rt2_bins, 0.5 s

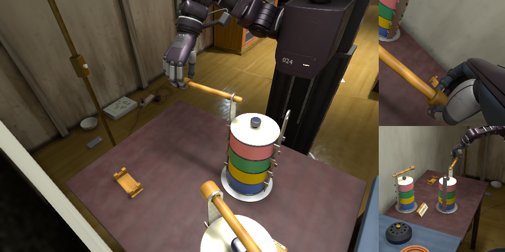R 522 -153 275, -5 1 -100, 100 8 -5, 20, tips 12 22 104, 18 55 105, 3 54 105, -10 50 102, -23 52 92. Base. Camera 882 184 564, -54 -51 -67, -64 77 -7

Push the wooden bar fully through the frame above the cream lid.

0 126 131 128 133 30 126 239 128 128 128 128 128 128 128 128 128 128 128 128 128 128 128 128 128 128
